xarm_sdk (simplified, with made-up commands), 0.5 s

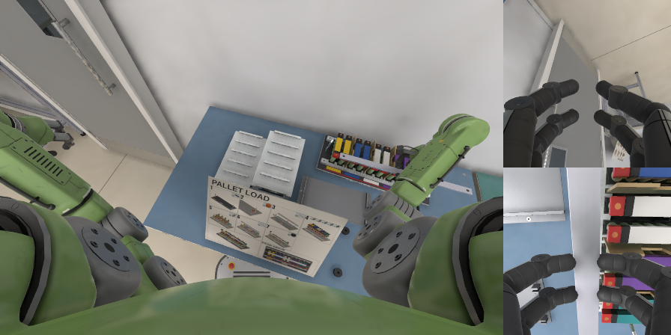R 432 -562 141, -2 0 -100, 94 -33 -2, 18, tips 19 -17 130, 18 17 130, -18 17 130, -18 -17 130. L 399 518 384, 38 32 -87, -65 76 0, 17, tips 18 16 146, 18 -17 147, -18 -17 146, -18 16 146. Base. Head 0 62. Camera 97 -1 823, 47 0 -88, 0 -100 0
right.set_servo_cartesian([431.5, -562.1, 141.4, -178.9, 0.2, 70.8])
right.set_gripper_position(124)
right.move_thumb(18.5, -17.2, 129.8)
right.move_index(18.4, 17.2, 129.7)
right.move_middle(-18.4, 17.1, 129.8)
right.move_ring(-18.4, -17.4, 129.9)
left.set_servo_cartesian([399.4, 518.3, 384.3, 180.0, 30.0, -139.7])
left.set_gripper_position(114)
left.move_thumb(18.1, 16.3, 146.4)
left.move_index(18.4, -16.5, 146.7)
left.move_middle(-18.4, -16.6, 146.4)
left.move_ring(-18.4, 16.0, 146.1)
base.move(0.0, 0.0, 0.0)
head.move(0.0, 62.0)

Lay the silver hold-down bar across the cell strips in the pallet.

right.set_servo_cartesian([532.8, -553.1, 116.9, -179.8, 0.1, 68.9])
right.set_gripper_position(23)
right.move_thumb(18.5, -1.8, 120.1)
right.move_index(18.4, -7.9, 112.7)
right.move_middle(-18.4, -8.9, 112.8)
right.move_ring(-18.4, 9.3, 112.2)
left.set_servo_cartesian([399.6, 518.6, 384.1, 180.0, 30.0, -139.7])
left.set_gripper_position(115)
left.move_thumb(18.1, 15.8, 146.5)
left.move_index(18.4, -16.6, 146.6)
left.move_middle(-18.4, -16.7, 146.3)
left.move_ring(-18.4, 16.0, 146.0)
base.move(-0.1, -0.1, 0.0)
head.move(0.2, 61.9)
